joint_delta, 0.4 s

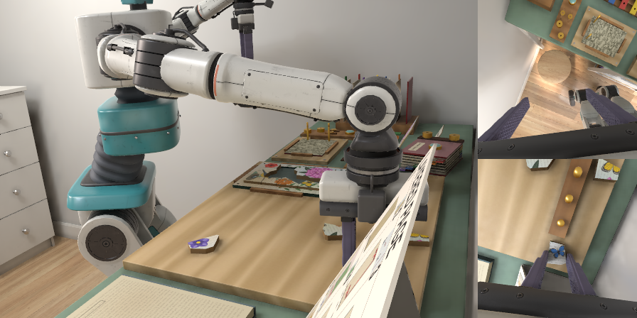R joints 89 73 -103 47 -80 79 -95, 412 -686 836, 0 0 -100, 93 -38 0, 41. L joints 111 69 -84 114 -72 110 -132, 370 328 1054, 0 0 -100, 0 -100 0, 128. Torso joints 330. Base. Camera 208 -1203 1203, 7 95 -30, 99 -9 -7

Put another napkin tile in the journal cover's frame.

R568521461557486523556490 L500501500500500500500500 B500500500
